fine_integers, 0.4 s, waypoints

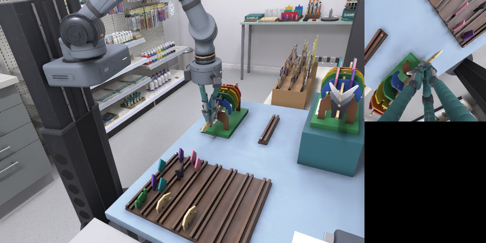R 510 11 910, 0 5 -100, -24 -97 -5, 11. Base. Camera 696 -759 1342, -31 81 -49, 95 30 -9
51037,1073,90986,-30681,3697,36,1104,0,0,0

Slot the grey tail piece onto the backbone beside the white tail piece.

51153,1454,90518,-30299,3645,-71,39,-4,-8,-4
